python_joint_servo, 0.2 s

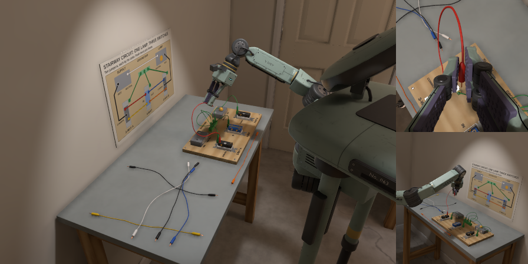R joints 59 105 -67 85 -47 89 -48, 736 14 240, 5 60 -80, 100 -7 1, 7. Torso joints 618. Base. Camera -180 715 823, 69 -48 -54, -58 -81 -2
arm.servo_j([1.034, 1.838, -1.169, 1.491, -0.814, 1.558, -0.832])
arm.gripper.move(0.007)
torso.move(0.618)
base.move(0.000, 0.000, 0.000)

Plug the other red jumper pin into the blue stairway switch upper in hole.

arm.servo_j([1.150, 1.791, -1.170, 1.560, -0.851, 1.411, -0.714])
arm.gripper.move(0.000)
